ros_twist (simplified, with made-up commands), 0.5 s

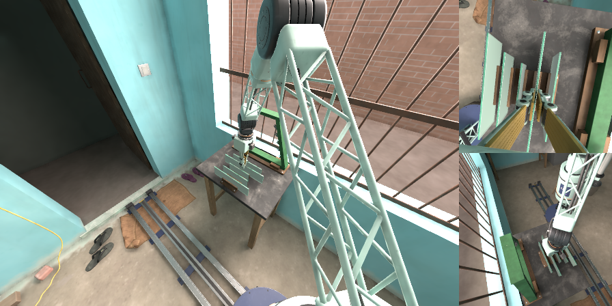R 780 252 90, 0 0 -100, 86 -50 0, 4. Base. Camera 63 224 848, 73 12 -68, 17 -99 0

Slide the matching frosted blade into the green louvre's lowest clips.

twist: {linear: {x: 0.015, y: -0.011, z: 0.179}, angular: {x: -0.04, y: -0.09, z: 0.00}}
gripper: {position: 0.000}
cmd_vel: {linear: {x: 0.000, y: 0.000}, angular: {z: 0.000}}
